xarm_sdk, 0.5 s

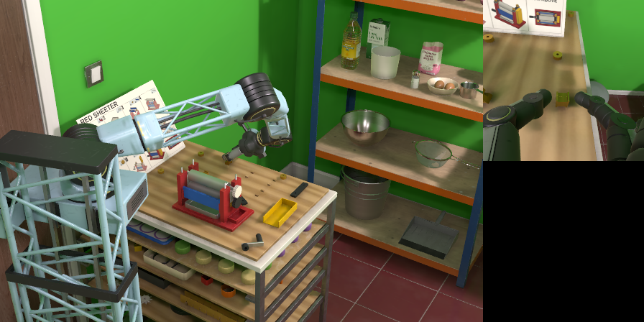R 800 -191 69, 31 74 -60, 93 -35 6, 35, tips 0 -31 176, 30 125 157, 0 28 178, -30 125 157. Base. Camera -1330 -820 1347, 83 23 -51, 27 -96 0
arm.set_servo_cartesian([799.8, -191.2, 68.6, 174.3, -52.9, 73.9])
arm.set_gripper_position(195)
arm.move_thumb(0.0, -30.7, 176.0)
arm.move_index(30.3, 124.9, 156.6)
arm.move_middle(0.0, 27.6, 178.0)
arm.move_ring(-30.3, 124.9, 156.6)
base.move(0.0, 0.0, 0.0)

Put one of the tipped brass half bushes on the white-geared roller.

arm.set_servo_cartesian([800.5, -191.6, 48.5, 174.3, -53.0, 73.4])
arm.set_gripper_position(197)
arm.move_thumb(0.0, -30.6, 176.1)
arm.move_index(30.3, 125.0, 156.5)
arm.move_middle(0.0, 27.5, 178.1)
